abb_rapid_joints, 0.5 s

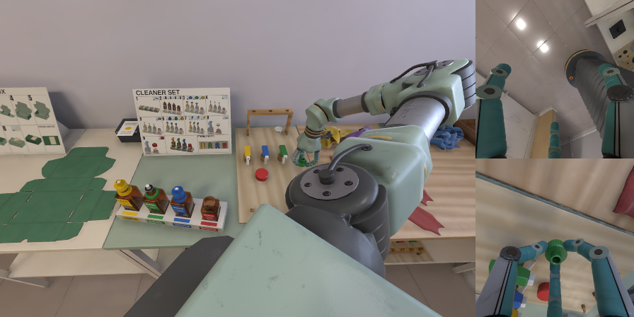R joints 60 106 -101 97 -101 59 34, 181 -648 66, 0 0 -100, -49 87 0, 28, tips 0 -20 146, 21 12 146, -19 11 146. L joints 138 85 -112 124 -126 141 -74, 304 428 349, 0 0 -100, 50 -87 0, 142, tips 0 82 147, 71 -41 147, -71 -41 147. Torso joints 423. Base. Head -52 47. Camera 71 -64 657, 42 -53 -74, -79 -61 0
T_ROB_R: MoveAbsJ [60.4,106.1,-100.5,97.1,-101.3,58.8,33.6], vmax, fine, tool0;
T_ROB_R: g_MoveTo 28.4;
T_ROB_R: Set_thumb [0.0,-20.5,146.4];
T_ROB_R: Set_index [20.9,12.1,146.4];
T_ROB_R: Set_middle [-18.7,11.4,146.3];
T_ROB_L: MoveAbsJ [138.2,84.9,-111.8,123.6,-126.1,141.0,-73.6], vmax, fine, tool0;
T_ROB_L: g_MoveTo 142.1;
T_ROB_L: Set_thumb [0.0,82.0,146.6];
T_ROB_L: Set_index [71.1,-41.0,146.5];
T_ROB_L: Set_middle [-71.1,-41.0,146.5];
Set_torso [422.8];
Set_base [0.0,0.0,0.0];
Set_head [-52.1,47.3];

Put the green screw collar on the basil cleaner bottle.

T_ROB_R: MoveAbsJ [56.9,102.6,-79.8,118.4,-117.3,79.4,-3.0], vmax, fine, tool0;
T_ROB_R: g_MoveTo 13.8;
T_ROB_R: Set_thumb [0.0,-8.9,141.3];
T_ROB_R: Set_index [5.9,2.9,139.8];
T_ROB_R: Set_middle [-3.9,2.7,139.1];
T_ROB_L: MoveAbsJ [138.1,84.9,-111.8,123.6,-126.0,140.9,-73.5], vmax, fine, tool0;
Set_head [-51.9,47.3];
